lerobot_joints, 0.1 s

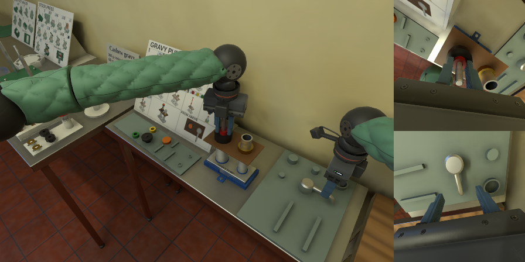R joints -51 112 35 93 103 -71 -44, 741 -647 79, 0 0 -100, 86 -50 0, 65. L joints 94 -11 -90 56 93 -91 56, 837 -347 162, 0 0 -100, -19 -98 0, 25. Torso joints 583. Base. Camera 310 -368 637, 72 14 -68, 16 -99 -3
{"right_j1.pos": -51.3, "right_j2.pos": 112.0, "right_j3.pos": 35.2, "right_j4.pos": 92.8, "right_j5.pos": 102.7, "right_j6.pos": -71.3, "right_j7.pos": -43.7, "right_grip.pos": 59, "left_j1.pos": 93.8, "left_j2.pos": -10.8, "left_j3.pos": -90.2, "left_j4.pos": 55.8, "left_j5.pos": 93.1, "left_j6.pos": -90.7, "left_j7.pos": 55.8, "left_grip.pos": 23, "t1.pos": 582.8, "forward.pos": 0.0, "left.pos": 0.0, "turn_left.pos": 0.0}

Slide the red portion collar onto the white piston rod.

{"right_j1.pos": -51.4, "right_j2.pos": 112.1, "right_j3.pos": 35.2, "right_j4.pos": 92.7, "right_j5.pos": 102.8, "right_j6.pos": -71.3, "right_j7.pos": -43.7, "right_grip.pos": 59, "left_j1.pos": 93.7, "left_j2.pos": -10.9, "left_j3.pos": -90.2, "left_j4.pos": 55.6, "left_j5.pos": 93.1, "left_j6.pos": -90.7, "left_j7.pos": 55.7, "left_grip.pos": 36, "t1.pos": 582.8, "forward.pos": 0.0, "left.pos": 0.0, "turn_left.pos": 0.0}
